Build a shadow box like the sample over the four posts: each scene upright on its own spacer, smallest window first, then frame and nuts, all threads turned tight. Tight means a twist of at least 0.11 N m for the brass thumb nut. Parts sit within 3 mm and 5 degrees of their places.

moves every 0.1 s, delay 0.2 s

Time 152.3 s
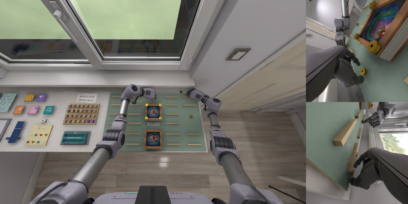C568 R584699353503563578402487515018t515523624i522569625m505543574r489540566l473538560e585638246 L499695340516592535402510518019t515477624i523430626m505457575r489460566l473462560e451638256 E500569

hold
hold
hold
R501501500t501504500i500498500 L500502500t500496500i500504500
Rt500505500i499496500 Lt500495500i499505500
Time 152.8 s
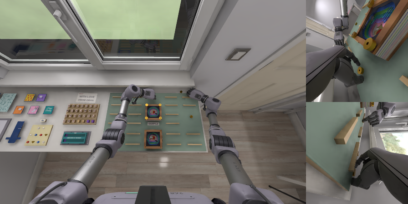C568 R584699353504562578402487515018t515523624i522569625m505543574r489540566l473538560e585637247 L498697340515593534402509518018t515477624i523430626m505457575r489460566l473462560e451638257 E500569

L500503499t500495500i499505500
R500500500t501505500i500496500 L501503499t500495500i499505500
Ri500496500 Lt500495500
Rt500504500i499495500 Lt501494500i500503500
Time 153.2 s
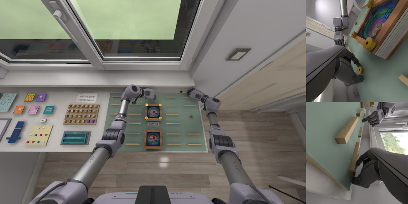C568 R584700353504562578402487515012t514527624i522566625m505543574r489540566l473538560e585637248 L498697341515593534402509518014t515475625i522435626m505457575r489460566l473462560e451638257 E500569

Ri500497499 Lt501495499i500504499m500500499r500500499
Rt501508498i499492498m500500498r500500498l500500498 Lt501489497i499509497m500500497r500500498l500500498
Rt502514496i499486495m500500497r500500497 Lt500494499i500501500m500500499r500500499l500500499
Rt502514496m500500497r500500497l500500497 Lt501493499i500503499
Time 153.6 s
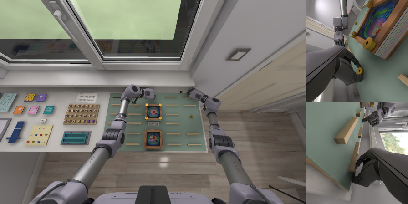C568 R584700354503562578402486515010t514529625i522565626m505543574r489540566l473538560e585637248 L498697341514593534402508518011t515473625i522439626m505456574r489460566l473462560e451638257 E500569

Rt502514496i499484495m500500497r500500497 L502501499t501488497i499508497m500500499r500500499l500500499
R501495499t503515496m500500497r500500497l500500498 L501497499t502483496i499514495m500500497r500500497l500500497
R500489497m500500497r500500497l500500498 L498490499t502483495
R497481490t503511497i499490497m500500497r500500497l500500498 L489479499500500499500t502488497i499511496m500500497r500500497l500500498
